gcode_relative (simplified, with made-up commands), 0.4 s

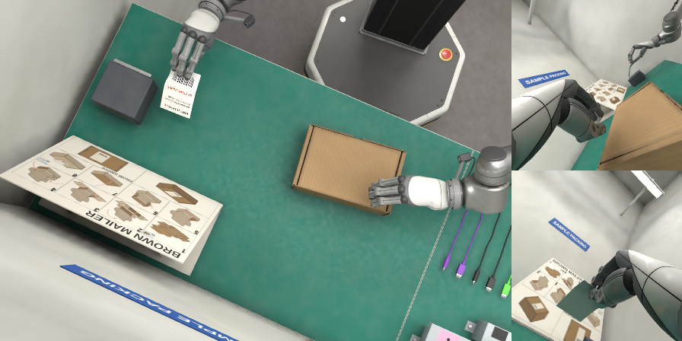R 477 -490 167, 93 -11 -34, 34 -2 94, 0, tips 18 45 134, 25 57 135, 6 57 136, -11 54 130. L 583 14 128, 32 -60 -73, -18 72 -67, 14, tips 16 -36 135, 25 -65 135, 6 -66 135, -11 -66 131. Base. Camera 794 -201 1414, -13 -5 -99, -34 94 0

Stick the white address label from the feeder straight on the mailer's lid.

T1 G91 G1 X5.6 Y90.0 Z5.2 A0.0 B0.1 C1.2 S0.6
T1 M100 (thumb) -1.1 -0.3 0.4
T2 G91 G1 X0.1 Y0.3 Z0.0 A0.0 B0.0 C0.0 S13.8
